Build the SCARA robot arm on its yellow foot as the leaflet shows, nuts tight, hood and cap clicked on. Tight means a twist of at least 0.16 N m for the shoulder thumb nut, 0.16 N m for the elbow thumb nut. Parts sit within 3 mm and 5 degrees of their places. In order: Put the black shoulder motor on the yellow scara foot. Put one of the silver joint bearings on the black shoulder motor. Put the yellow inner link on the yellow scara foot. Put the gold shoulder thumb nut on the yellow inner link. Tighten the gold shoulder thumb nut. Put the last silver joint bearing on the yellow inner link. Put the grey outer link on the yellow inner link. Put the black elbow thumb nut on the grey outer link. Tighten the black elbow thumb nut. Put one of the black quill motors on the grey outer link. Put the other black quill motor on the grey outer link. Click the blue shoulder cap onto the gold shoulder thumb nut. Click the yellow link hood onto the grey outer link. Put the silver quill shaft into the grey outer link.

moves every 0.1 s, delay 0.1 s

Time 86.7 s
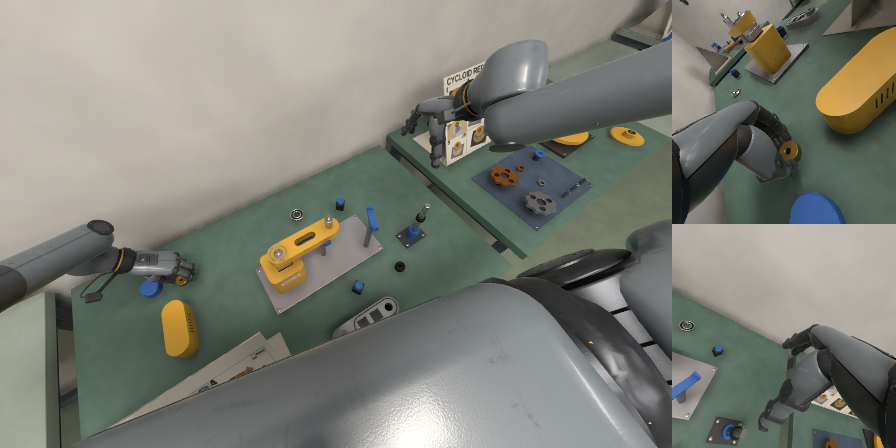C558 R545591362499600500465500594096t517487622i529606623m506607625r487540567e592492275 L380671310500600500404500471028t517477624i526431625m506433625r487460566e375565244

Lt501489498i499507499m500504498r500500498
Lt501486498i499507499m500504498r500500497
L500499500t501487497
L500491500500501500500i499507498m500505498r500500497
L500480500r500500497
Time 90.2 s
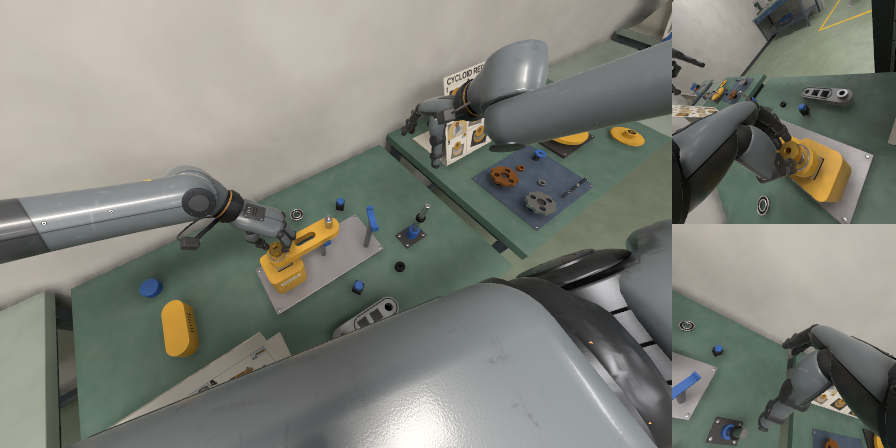C558 R545591362499600500465500594096t517487622i529606623m506607625r487540567e592492275 L460626316500600500400500498025t517475624i525432625m506435624r487458557e379543260

L500505500
L500505500
L500505500
L500505500
L500505500
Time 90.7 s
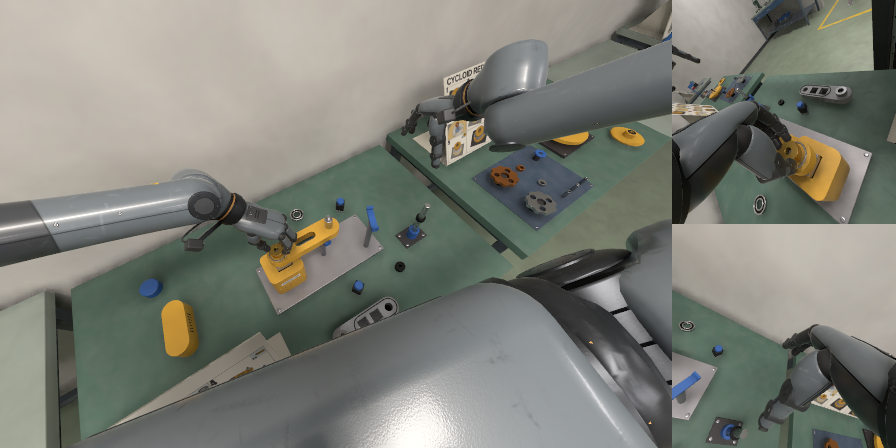C558 R545591362499600500465500594096t517487622i529606623m506607625r487540567e592492275 L460629316499600499400499498025t516475624i525432625m506435624r487458557e380545261

L500500500
L500499500
hold
hold
hold
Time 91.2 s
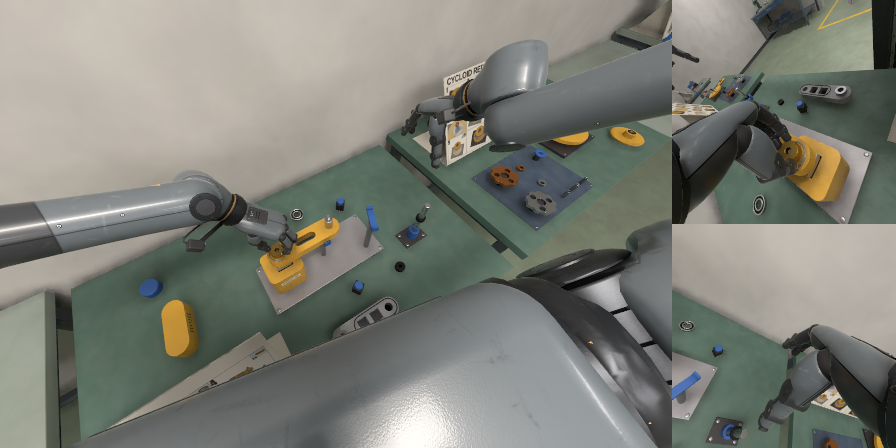C558 R545591362499600500465500594096t517487622i529606623m506607625r487540567e592492275 L460629316499600499400499497025t516475624i525432625m506435624r487458557e380545261

hold
L500501500500523500500
L500502499501545500500t503476493i499513496m500509497
L500502499500554500500t503473491i499516495m500511496r500499500e525515533
L500502498500556500500t503472491m500512496
L500502498500556500500e533506535
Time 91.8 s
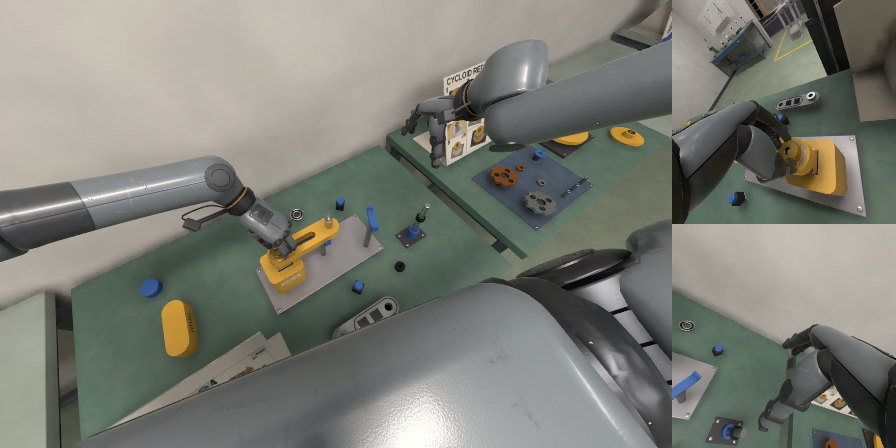C558 R545591362499600500465500594096t517487622i529606623m506607625r487540567e592492275 L460630316499600500412499548025t516474624i525432625m506435624r486458557e386550270

L499502498500556501500
L498502498500556501500
L498502498500552501500e528499521
L498502498500533501500
L498502499500513501500
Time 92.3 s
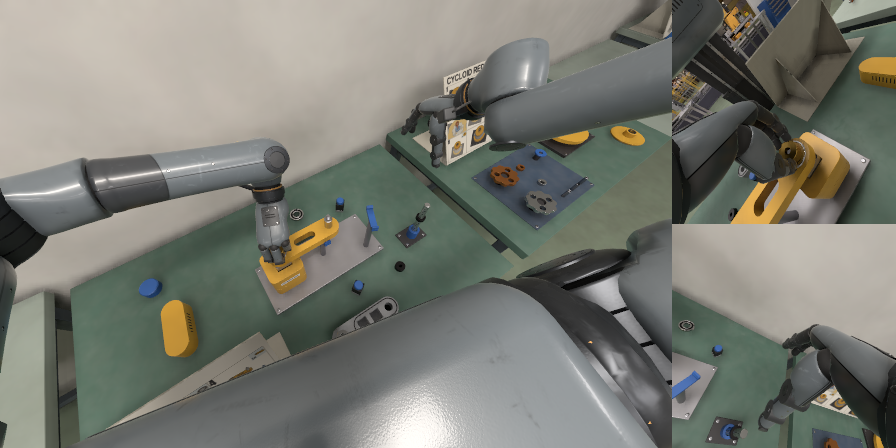C558 R545591362499600500465500594096t517487622i529606623m506607625r487540567e591491275 L460629315500600501493499600025t516475624i525432624m506435624r486457557e401552285

hold
hold
L499500500500500500500
hold
hold
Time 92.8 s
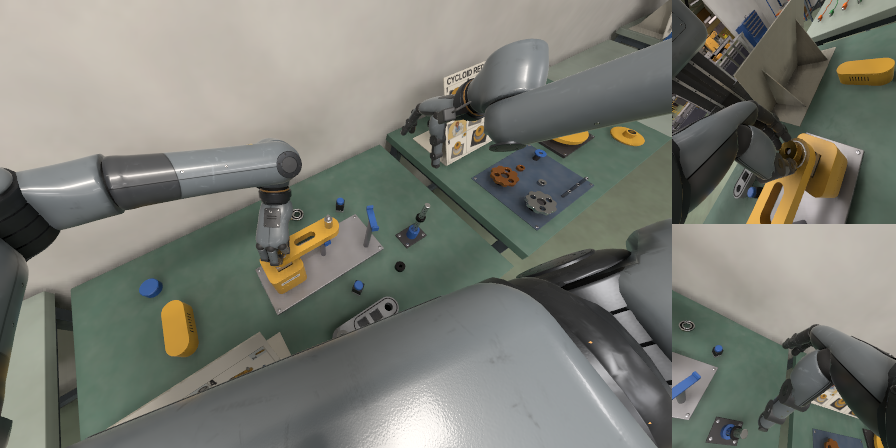C558 R545591362499600500465500594096t517487622i529606623m506607625r487540567e591492275 L460629315500600501505499600025t516475624i525432624m506435624r486457557e403551286

hold
L500500500
Lt505472490i499515496
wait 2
Lt505474492
Lt502487497i499507498m500506498
Lt499500500i500501500m500501500
Lt500501500i500499500m500499500
Lt500501500i500498500m500498500
Lt500501500i500498500m500498500
Lt500502500i500497500m500497500
Lt501508500i501492500m500490500r500502504
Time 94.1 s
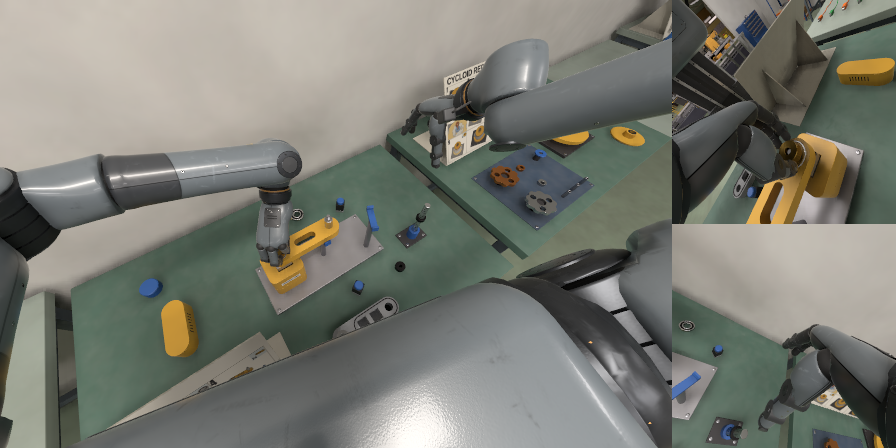C558 R545591362499600500465500594096t517487622i529606623m506607625r487540567e591492275 L460629315500600501505499600030t516477624i526429625m506432625r486457557e404551286

Lt501507500i501493500r500502506
Lt501504500i500497500r500502507
Lr500501505
Lr500501504
hold
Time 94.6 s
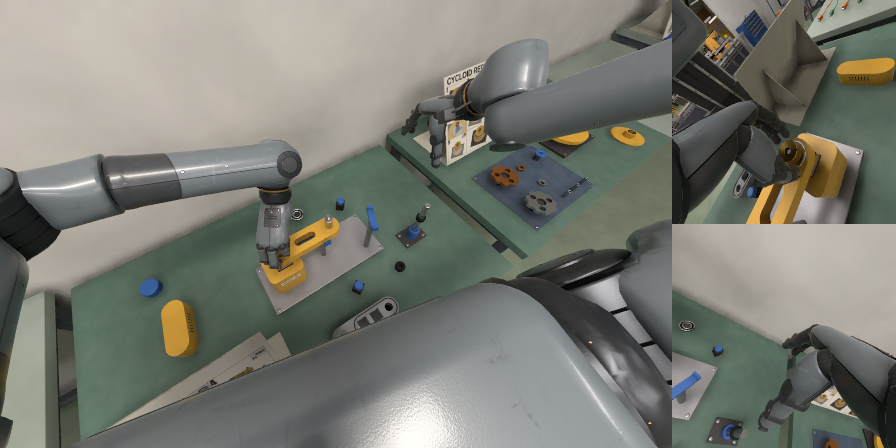C558 R545591362499600500465500594096t517487622i529606623m506607625r487540567e591492275 L460629315500600501505499600044t517484624i526423625m506423625r487460565e404551286

L499501496
L498502491499500500500
L503503487498498500500
L513502487499494500500
L516501483500492500500
